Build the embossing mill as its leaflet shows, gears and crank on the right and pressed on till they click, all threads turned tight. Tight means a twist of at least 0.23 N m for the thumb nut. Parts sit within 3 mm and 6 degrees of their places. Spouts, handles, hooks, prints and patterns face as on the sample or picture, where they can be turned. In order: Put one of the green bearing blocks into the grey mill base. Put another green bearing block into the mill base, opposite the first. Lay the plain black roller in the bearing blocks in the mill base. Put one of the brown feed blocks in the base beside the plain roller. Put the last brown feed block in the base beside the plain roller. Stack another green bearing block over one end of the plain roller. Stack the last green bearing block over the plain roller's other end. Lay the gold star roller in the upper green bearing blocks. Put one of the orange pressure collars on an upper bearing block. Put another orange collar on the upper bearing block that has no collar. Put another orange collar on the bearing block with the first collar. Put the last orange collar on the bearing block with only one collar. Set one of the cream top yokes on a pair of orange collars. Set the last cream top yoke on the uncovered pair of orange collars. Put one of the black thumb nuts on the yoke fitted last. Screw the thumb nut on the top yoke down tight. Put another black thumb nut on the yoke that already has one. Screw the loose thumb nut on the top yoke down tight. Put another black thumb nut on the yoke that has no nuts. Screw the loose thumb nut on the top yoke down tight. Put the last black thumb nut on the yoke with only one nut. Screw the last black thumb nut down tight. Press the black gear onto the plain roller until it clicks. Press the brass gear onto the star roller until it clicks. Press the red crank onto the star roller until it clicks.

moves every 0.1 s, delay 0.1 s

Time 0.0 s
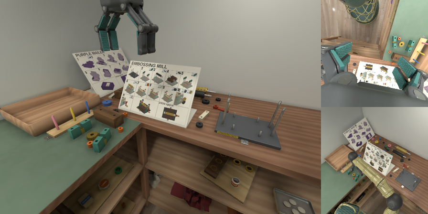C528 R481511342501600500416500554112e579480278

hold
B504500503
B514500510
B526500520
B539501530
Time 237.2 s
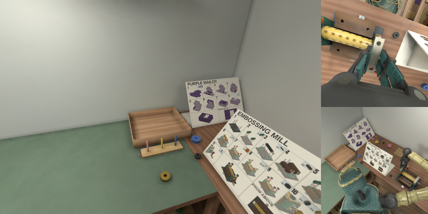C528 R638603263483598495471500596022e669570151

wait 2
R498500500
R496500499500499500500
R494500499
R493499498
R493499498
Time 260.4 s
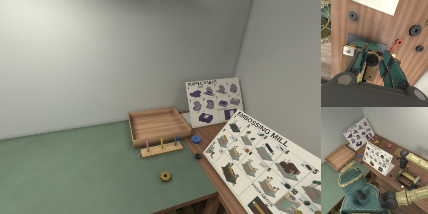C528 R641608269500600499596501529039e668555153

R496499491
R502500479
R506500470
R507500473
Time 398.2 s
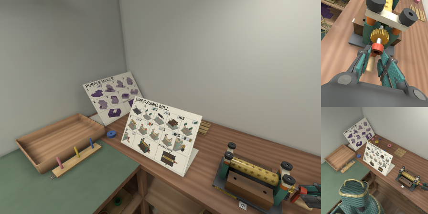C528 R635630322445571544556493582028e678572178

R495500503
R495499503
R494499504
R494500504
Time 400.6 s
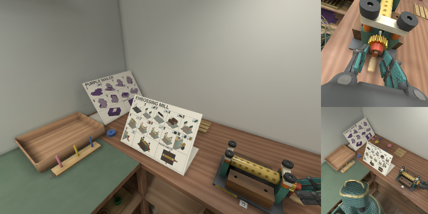C528 R631627325442572538556501583042e679569185

R507495495
R507489495500500500518
R506478496
R505468497500500500500
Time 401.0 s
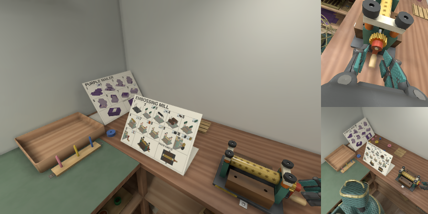C528 R634624322442572538556501583045e678569182

R504461497
R503458498
R501462498
R501468499
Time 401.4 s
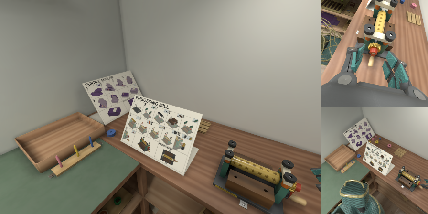C528 R636607321442572539556501583060e677565179

R501474500
R500481500
R500488500
R500492500
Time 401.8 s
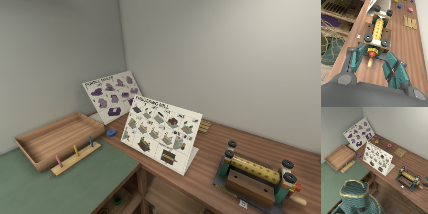C528 R637597321442572538556501583060e677562179

hold
hold
hold
hold
R499503500
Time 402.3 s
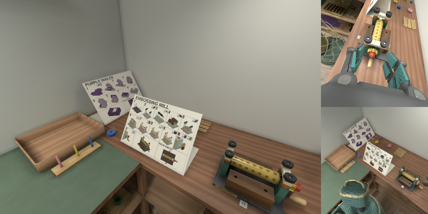C528 R637596321442572538556501583060e677561179

R499508500501500500479
R499517500
R498525501501500499500
R498534502502500498500
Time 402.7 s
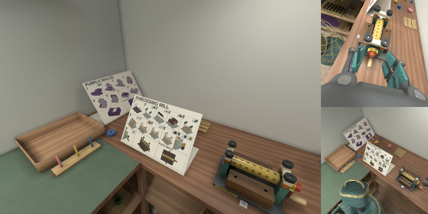C528 R637600321442571539556501583046e677563179

R497539501502500498500
R497540501503500498500
R497538502
R497531502502501499500
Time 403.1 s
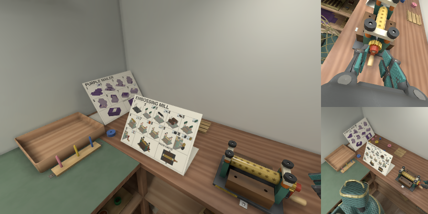C528 R636618322444571541556496583039e677568179

R496523502
R497514501501500499500
R498507501
R499502501
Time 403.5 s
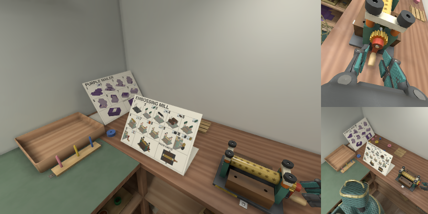C528 R635627322444571543556494583039e678570179

hold
hold
R496499503
R493500505
R491500506
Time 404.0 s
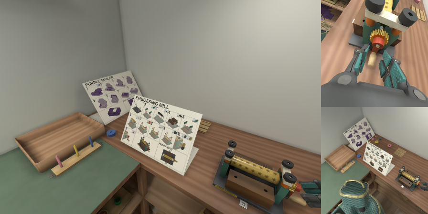C528 R634627323444571543556494583039e678570180

R492499505
hold
hold
R500500500500500500461
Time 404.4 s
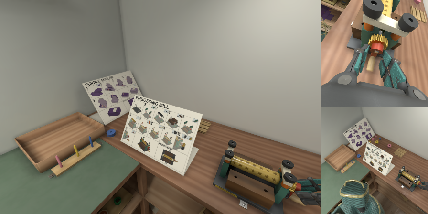C528 R631627325444571543556494583039e678569182

hold
hold
hold
hold
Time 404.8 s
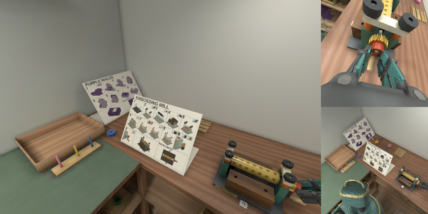C528 R631627325444571543556494583028e678569182

R501500499
R502500498
R504500497
R504500497
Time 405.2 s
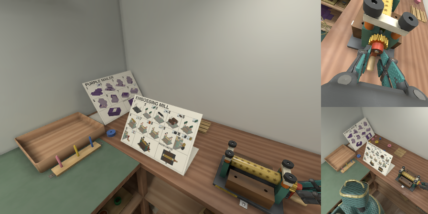C528 R632627324444571543556494583028e678569181

R506500496
R508500495
R508499494
R504499497
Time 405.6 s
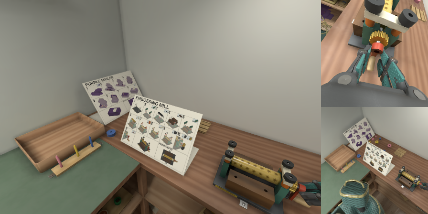C528 R634627323444571543556494583028e678570180

R502499499
R502500499
R503500497
R503500497
